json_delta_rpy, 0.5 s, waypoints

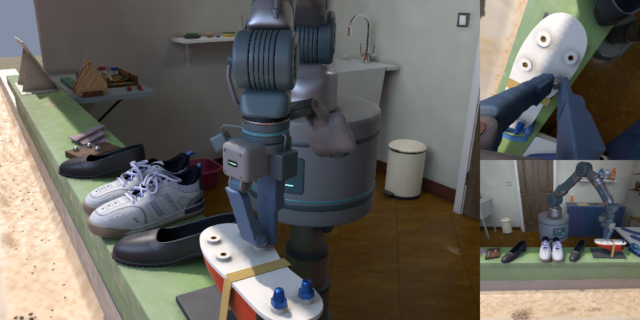R 558 245 144, -1 -1 -100, -99 16 1, 12. Base. Camera 1060 598 470, -74 -59 -33, -62 79 -1

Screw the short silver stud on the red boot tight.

{"arm": {"position": {"x": 6.1, "y": 6.3, "z": -1.6}, "rotation": {"roll": 0.2, "pitch": -0.7, "yaw": -67.9}, "grip": 0.10}, "base": {"forward": 0.3, "left": 0.0, "turn_left": 0.0}}
